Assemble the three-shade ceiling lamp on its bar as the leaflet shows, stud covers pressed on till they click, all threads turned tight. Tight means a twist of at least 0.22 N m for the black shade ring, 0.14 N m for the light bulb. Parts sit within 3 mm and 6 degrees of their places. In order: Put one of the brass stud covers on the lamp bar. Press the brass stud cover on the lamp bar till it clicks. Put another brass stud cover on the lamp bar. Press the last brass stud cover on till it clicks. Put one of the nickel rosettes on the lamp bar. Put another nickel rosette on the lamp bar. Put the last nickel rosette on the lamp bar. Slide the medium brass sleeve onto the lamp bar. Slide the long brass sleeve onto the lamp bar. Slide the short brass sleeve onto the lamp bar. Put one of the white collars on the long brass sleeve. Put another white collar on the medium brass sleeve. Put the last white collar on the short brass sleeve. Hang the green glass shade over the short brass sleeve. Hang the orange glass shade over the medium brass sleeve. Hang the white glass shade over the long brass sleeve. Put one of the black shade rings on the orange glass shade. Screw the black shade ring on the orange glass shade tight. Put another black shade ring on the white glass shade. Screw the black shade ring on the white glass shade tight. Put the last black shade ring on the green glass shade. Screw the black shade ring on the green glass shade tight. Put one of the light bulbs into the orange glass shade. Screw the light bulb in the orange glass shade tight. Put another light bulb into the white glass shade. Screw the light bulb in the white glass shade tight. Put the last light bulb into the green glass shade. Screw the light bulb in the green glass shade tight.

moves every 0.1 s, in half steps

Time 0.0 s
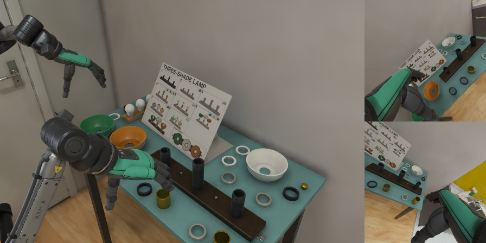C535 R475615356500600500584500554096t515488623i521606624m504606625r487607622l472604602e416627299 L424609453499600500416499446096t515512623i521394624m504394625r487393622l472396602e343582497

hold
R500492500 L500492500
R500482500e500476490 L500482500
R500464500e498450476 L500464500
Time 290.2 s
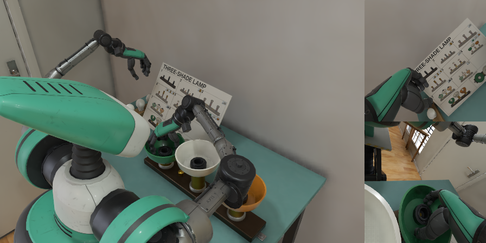C535 R482680465501600500400501507069t515505624i524589625m506589625r490541566l479539560e530640391 L456637535513599508414515451027t515475625i521432625m504433625r487432622l473429609e368628475

R500496500500414500500
R500498498500454498500
R502500498500486498500
hold
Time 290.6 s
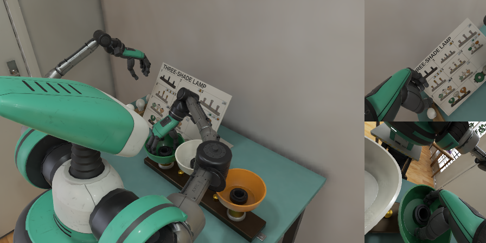C535 R482680465500600501409500459069t515505624i524589625m506589625r490541566l479539560e519636398 L456637535513599508414515451027t515475625i521432625m504433625r487432622l473429609e368628475

hold
Rt500505500i499495500m500495500
hold
Ri500495500m500495500
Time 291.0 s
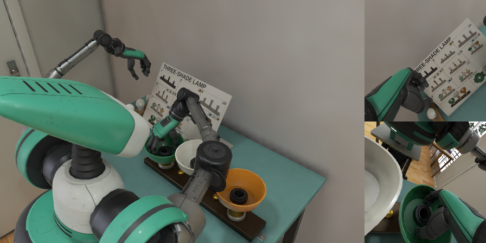C535 R482680465500600500409501459065t515507625i524587625m506586625r490541566l479539560e519636398 L456637535513599508414515451027t515475625i521432625m504433625r487432622l473429609e368628475

R500498500t500504500i500495500m500495500
Rt500504500i500495500m500495500
Rt500504500i500495500m500495500
Rt500504500i500495500m500495500
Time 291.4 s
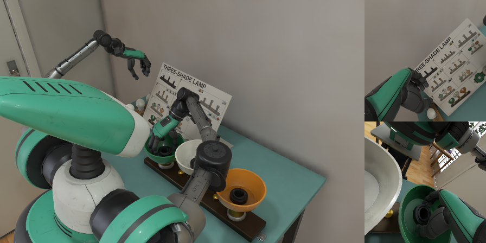C535 R482680465501600500409501459053t515512624i524580625m506580625r490541566l479539560e518636398 L456637535513599508414515451027t515475625i521432625m504433625r487432622l473429609e368628475

Rt500504500i500499500m500495500
Rt500501500m500499500
R502500500t500508499i500496499m500497499r500500499l500500499
Rt501516498i499492499m500493498r500500497l501500497
Rt501520497i499489499m500490498
R500500500500522500500r500500497l501501497
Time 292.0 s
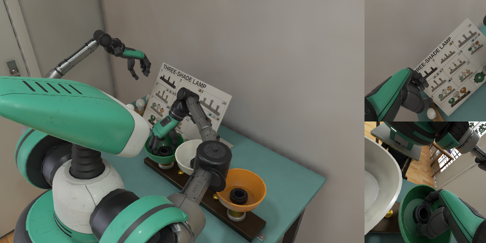C535 R482680465501600500409501459048t515515624i524578625m506578625r490541563l479539557e518636398 L456637535513599508414515451027t515475625i521432625m504433625r487432622l473429609e368628475

R500500500500564500500t501520496i499488498m500489497r500500497l501500497e566502461
R502500500500596500500
R502500500500608500500r500500497l500500498
R502500500500610500500l500500498e579478426
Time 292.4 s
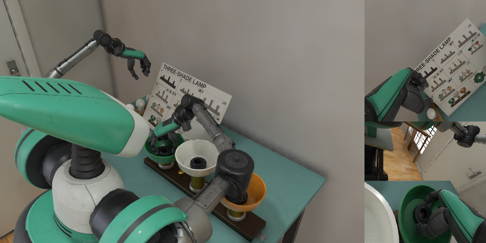C535 R482680465501600499401501514047t515515624i524578625m506578625r491540560l480539554e533636388 L456637535513599508414515451027t515475625i521432625m504433625r487432622l473429609e368628475

R502500500500610500500m500489498r500501497
R500500500502606500500l500501498e542432446
R500500500502598502500e518416465
R502500498502590502500i498489499r499501498
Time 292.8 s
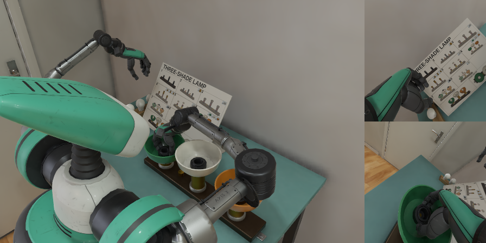C535 R482680465501600499436501577047t515515624i524577625m506577625r491541557l479540552e542624377 L456637535513599508414515451027t515475625i521432625m504433625r487432622l473429609e368628475

R502500498500588500500
R500500498498588500500t502521497r499501499l500501499e483460507 Le500498500
R500500500500594498500
R500500500500602500500
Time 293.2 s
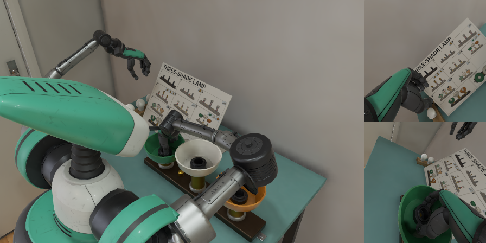C535 R482680465499600499493501600047t515515624i524578625m506577625r490542556l478541551e539613378 L456637535513599508414515451027t515475625i521432625m504433625r487432622l473429609e368628475

R500500500500608498500
R500500500500610498500
R498500500500610498500e436512563
R498500500500610500500e442562566
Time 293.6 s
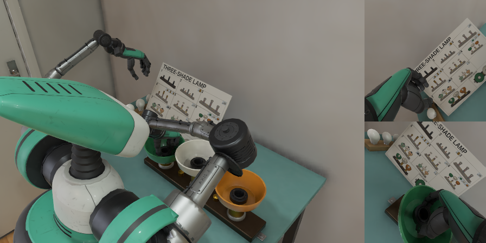C535 R482680465499600500563500578047t515515625i524577626m506577625r490542556l478541551e527611388 L456637535513599508414515451027t515475625i521432625m504433625r487432622l473429609e368628475

R498500500498610500500e440582565
R500500498498612500500
R498498498498588498500
R498498498498546498500
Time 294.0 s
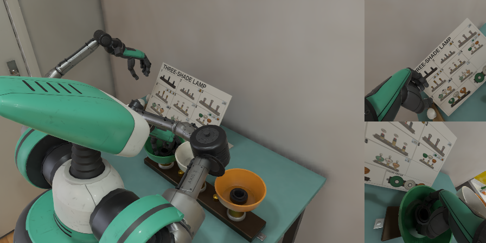C535 R482680465499600501599500517047t514514625i524577626m506577625r490542556l478541551e515623399 L456637535513599508414515451027t515475625i521432625m504433625r487432622l473429609e368628475

Rt504522496i499490498r500501499l500501500
R498500498500502500500
hold
hold
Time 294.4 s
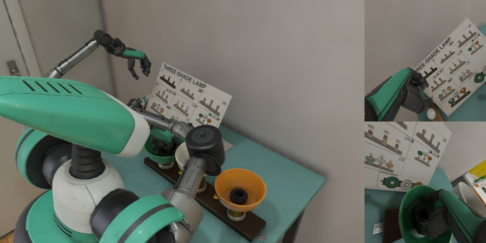C535 R482680465500600501599500511047t515515625i524577625m506577626r490543556l478542551e514624400 L457637535513599508414515451027t515475625i521432625m504433625r487432622l473429609e368628475

hold
R500498500t501511499i499495500m500495499
R500496500t500499500i500499500m500499500
Ri500501500m500501500
R498498500500490500500t500498500i500501500m500501500
